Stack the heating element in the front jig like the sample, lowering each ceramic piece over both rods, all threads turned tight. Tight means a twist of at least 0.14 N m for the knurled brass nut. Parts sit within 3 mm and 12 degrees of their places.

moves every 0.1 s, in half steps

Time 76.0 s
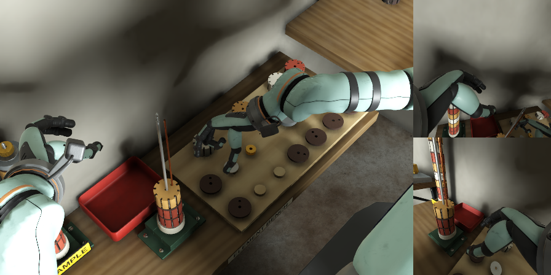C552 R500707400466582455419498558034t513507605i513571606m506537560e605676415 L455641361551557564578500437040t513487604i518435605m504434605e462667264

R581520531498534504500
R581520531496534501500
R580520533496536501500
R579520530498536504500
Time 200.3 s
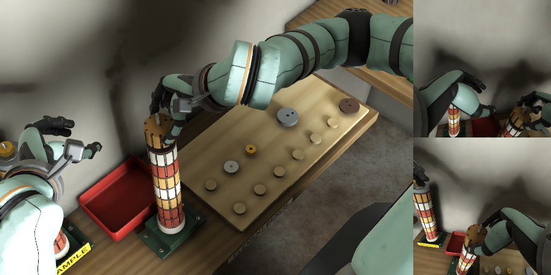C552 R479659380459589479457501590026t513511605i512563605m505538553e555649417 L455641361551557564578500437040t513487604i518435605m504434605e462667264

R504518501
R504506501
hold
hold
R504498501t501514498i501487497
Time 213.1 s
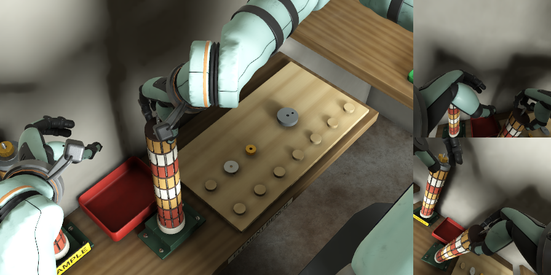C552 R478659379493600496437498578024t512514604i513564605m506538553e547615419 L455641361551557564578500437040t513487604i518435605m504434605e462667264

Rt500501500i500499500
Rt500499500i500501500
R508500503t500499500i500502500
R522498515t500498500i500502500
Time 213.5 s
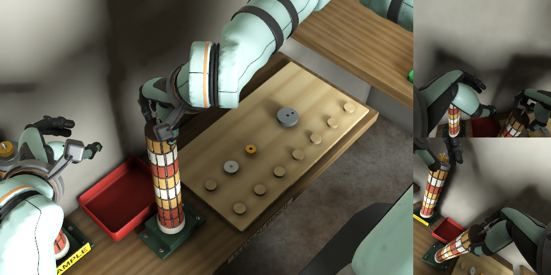C552 R479659380493600496437498578027t512512605i513567605m506538553e547615419 L455641361551557564578500437040t513487604i518435605m504434605e462667264

R539500529t500498500i500502500
R557508546498502502500t500494500i500505500m500499503e555520545
R569520557495504505500t500495500i500504500m500500505
R568538563493506511500t500497500m500500505
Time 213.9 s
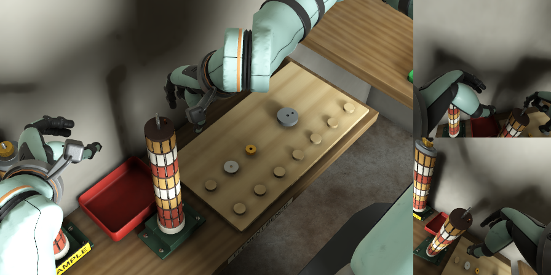C552 R488661387491599495438498578032t512509605i513570606m506537554e559619429 L455641361551557564578500437040t513487604i518435605m504434605e462667264

R564554563492508513500m500500505
R563560563492508515500m500500504
R563562561490508515500m500499504
R563562561490510515500
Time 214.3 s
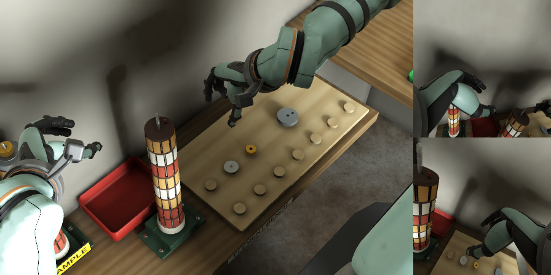C552 R503675403478597488443497582035t512507605i513571605m506537561e583632437 L455641361551557564578500437040t513487604i518435605m504434605e462667264

R563560561492510515500
R563560561492510515500
R561562562490510515500
R561562562490508517500
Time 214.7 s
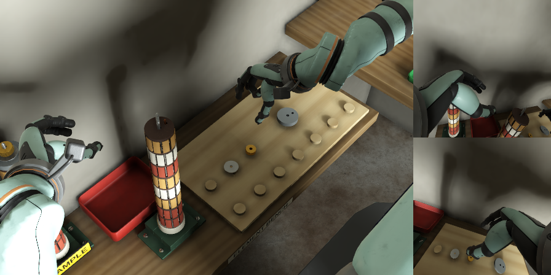C552 R516689417466593483450497586034t512507605i513571605m506536562e608638438 L455641361551557564578500437040t513487604i518435605m504434605e462667264

R561562560492508517500e591500484
R561562560492510515500e575498481
R561562560490510517500e567502478
R559560560490510517500
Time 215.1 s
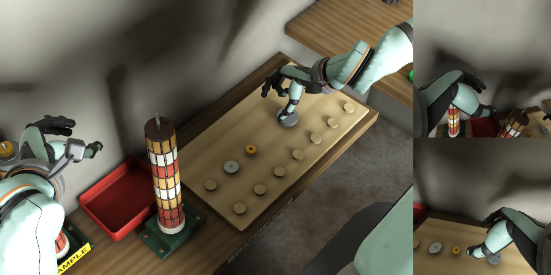C552 R529704431454586479456498590034t512507605i513571605m506536562e627638434 L455641362551557564578500437040t513487604i518435605m504434605e462667264

R559560560492510517500
R559560558492508515500
R556556554492508513500
R543542540494506511500
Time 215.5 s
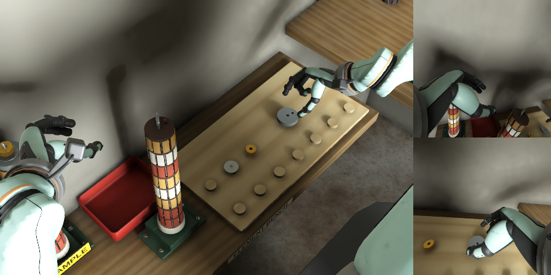C552 R542717444443579477462500593034t512507605i513571605m506536562e637643427 L455641362551557564578500437040t513487604i518435605m504434605e462667264

R527524524497504508500
R513510510
hold
R500496498500502500500
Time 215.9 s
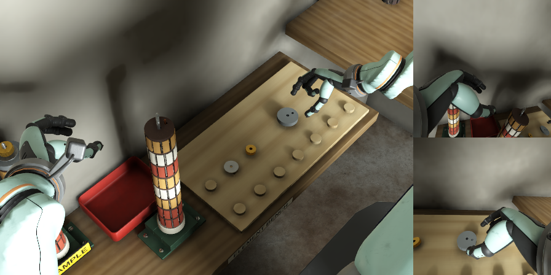C552 R545721447440577477464500593034t512507605i513571605m506536562e640646425 L455641362551557564578500437040t513487604i518435605m504434605e462667264

hold
hold
R500498498
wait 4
R500496498
R496496498
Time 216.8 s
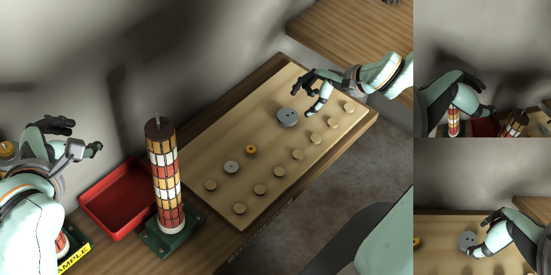C552 R545721447440577477464500593034t512507605i513571605m506536562e640647425 L455641362551557564578500437040t513487604i518435605m504434605e462667264

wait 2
R500496498
hold
R498498498
R491504495
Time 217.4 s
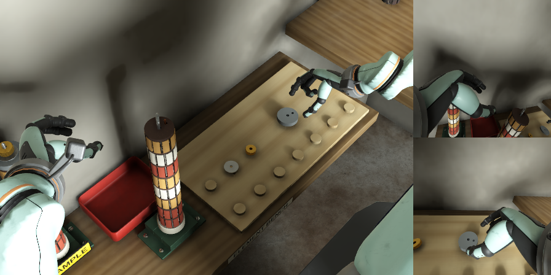C552 R544721447440577477464500593034t512507605i513571605m506536562e639647425 L455641362551557564578500437040t513487604i518435605m504434605e462667264

R481510491e481514506
R475522491e475526503
R477532491e476536495
R487528494e483530494
